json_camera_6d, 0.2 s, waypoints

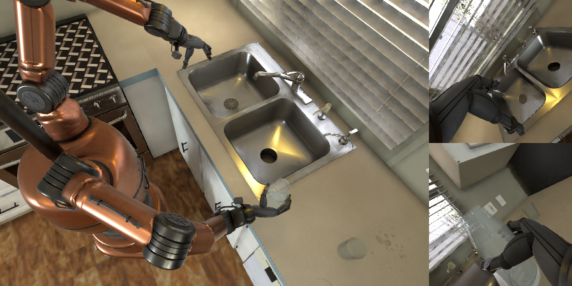R 217 166 875, 55 -72 42, 84 48 -27, 61, tips 13 -1 104, 18 72 105, 3 73 105, -11 74 102. L -62 -288 920, 0 50 87, -88 41 -24, 81, tips 13 10 103, 18 -89 104, 3 -89 105, -11 -90 102. Camera 983, 0 -50 -87
{"right": {"position": [0.217, 0.166, 0.875], "rotation": [0.009, -0.500, -0.866, 0.838, 0.476, -0.266], "gripper": 0.061, "thumb": [0.013, -0.001, 0.104], "index": [0.018, 0.072, 0.105], "middle": [0.003, 0.073, 0.105], "ring": [-0.011, 0.074, 0.102]}, "left": {"position": [-0.062, -0.288, 0.920], "rotation": [0.479, 0.761, -0.438, -0.878, 0.413, -0.242], "gripper": 0.081, "thumb": [0.013, 0.010, 0.103], "index": [0.018, -0.089, 0.104], "middle": [0.003, -0.089, 0.105], "ring": [-0.011, -0.090, 0.102]}}

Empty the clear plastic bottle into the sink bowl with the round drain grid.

{"right": {"position": [0.218, 0.165, 0.875], "rotation": [0.008, -0.499, -0.866, 0.839, 0.476, -0.266], "gripper": 0.046, "thumb": [0.013, 0.019, 0.105], "index": [0.018, 0.059, 0.104], "middle": [0.003, 0.067, 0.104], "ring": [-0.011, 0.071, 0.102]}, "left": {"position": [-0.062, -0.288, 0.920], "rotation": [0.479, 0.761, -0.438, -0.878, 0.413, -0.241], "gripper": 0.081, "thumb": [0.013, 0.010, 0.103], "index": [0.018, -0.089, 0.104], "middle": [0.003, -0.089, 0.105], "ring": [-0.011, -0.090, 0.102]}}
